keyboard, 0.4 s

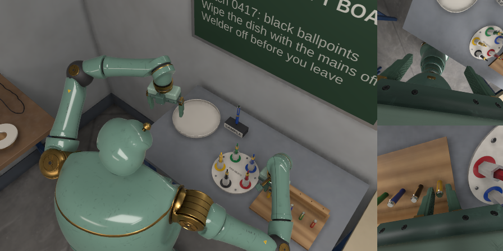R 297 1256 623, 0 100 0, -76 0 66, 24. L -111 965 824, 0 100 0, 93 0 -36, 110. Base. Camera 2166, -2 79 61, 100 3 0

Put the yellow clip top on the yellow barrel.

R> a1 x24
